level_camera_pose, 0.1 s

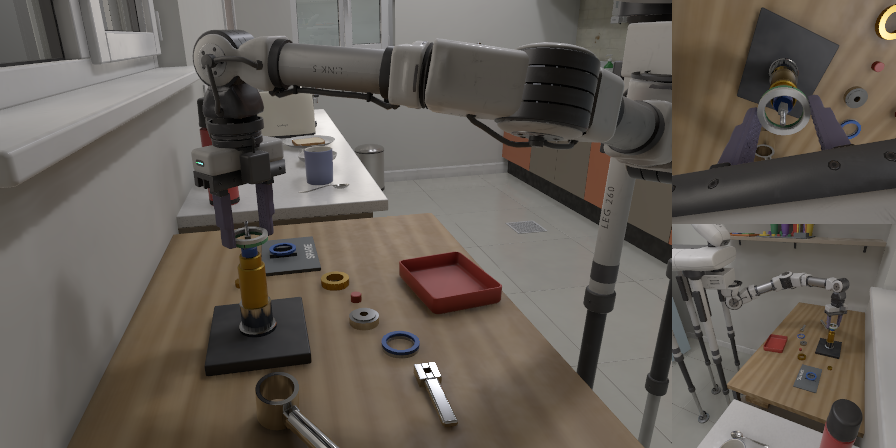R -131 245 638, 0 100 0, 72 0 69, 51. Base. Camera 413, -2 35 94, 100 5 0
R467561409500600500572500569051 B500500500

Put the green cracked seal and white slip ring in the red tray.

R470551410500600500578500563041
